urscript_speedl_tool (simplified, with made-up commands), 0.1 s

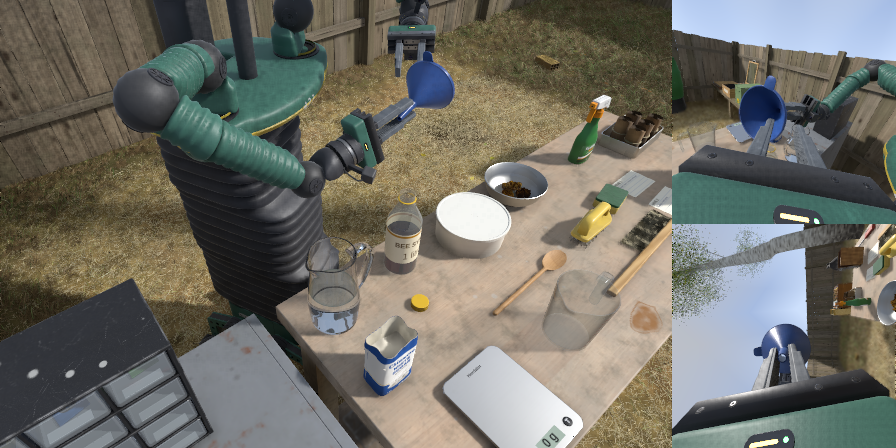R 138 456 837, 78 -24 58, 28 96 2, 17. L 155 430 969, -15 20 -97, -98 6 17, 35. Base. Camera 851, -1 68 73, 100 2 0

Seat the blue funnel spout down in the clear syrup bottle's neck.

right: speedl(in_tool([0.000, 0.000, 0.000, 0.00, 0.00, 0.00]), a=5)
right: rq_move(221)
left: speedl(in_tool([-0.001, 0.001, 0.108, 0.04, -0.01, 0.02]), a=5)
left: rq_move(174)
set_base([0.000, 0.000, 0.00])
